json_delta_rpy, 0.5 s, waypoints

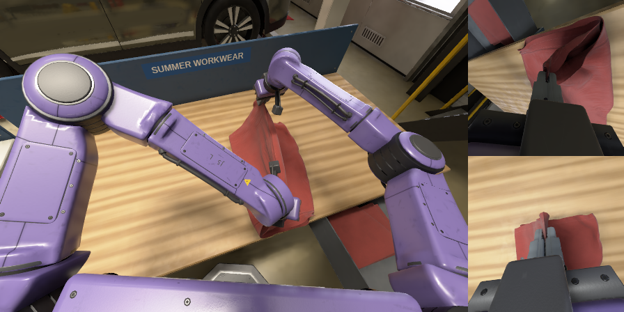R 699 -69 1027, 46 17 -87, 35 -94 0, 6. L 314 -130 955, 24 -37 -90, 27 91 -31, 4. Base. Head 3 54. Camera 123 4 1472, 58 3 -81, 5 -100 0

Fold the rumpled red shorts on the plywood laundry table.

{"right": {"position": {"x": 20.0, "y": -45.8, "z": -42.3}, "rotation": {"roll": 0.8, "pitch": -1.9, "yaw": 0.0}, "grip": 0.05}, "left": {"position": {"x": 16.1, "y": -43.0, "z": -22.4}, "rotation": {"roll": 4.8, "pitch": -5.3, "yaw": -15.2}, "grip": 0.06}}
